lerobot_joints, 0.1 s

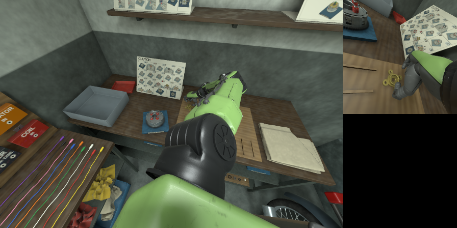R joints -52 74 51 30 86, 200 -703 52, 0 0 -100, 97 -26 0, 30, tips 16 16 107, 16 78 107, 6 44 74, -10 40 66. Torso joints 828. Base. Head -66 52. Camera 80 -69 726, 25 -56 -79, -91 -41 0
{"j1.pos": -51.6, "j2.pos": 73.9, "j3.pos": 50.7, "j4.pos": 30.0, "j5.pos": 86.0, "grip.pos": 31, "thumb_x.pos": 16.1, "thumb_y.pos": 16.1, "thumb_z.pos": 107.2, "index_x.pos": 16.0, "index_y.pos": 78.0, "index_z.pos": 107.4, "middle_x.pos": 6.0, "middle_y.pos": 43.8, "middle_z.pos": 74.2, "ring_x.pos": -9.6, "ring_y.pos": 40.1, "ring_z.pos": 65.6, "t1.pos": 827.6, "forward.pos": 0.0, "left.pos": 0.0, "turn_left.pos": 0.0, "pan.pos": -66.0, "tilt.pos": 52.1}

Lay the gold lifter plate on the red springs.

{"j1.pos": -51.5, "j2.pos": 73.9, "j3.pos": 50.7, "j4.pos": 30.1, "j5.pos": 85.9, "grip.pos": 31, "thumb_x.pos": 16.2, "thumb_y.pos": 15.9, "thumb_z.pos": 107.2, "index_x.pos": 16.0, "index_y.pos": 78.1, "index_z.pos": 107.4, "middle_x.pos": 6.1, "middle_y.pos": 43.8, "middle_z.pos": 74.4, "ring_x.pos": -9.6, "ring_y.pos": 40.1, "ring_z.pos": 65.4, "t1.pos": 808.4, "forward.pos": 0.1, "left.pos": 0.0, "turn_left.pos": 0.0, "pan.pos": -66.0, "tilt.pos": 52.1}
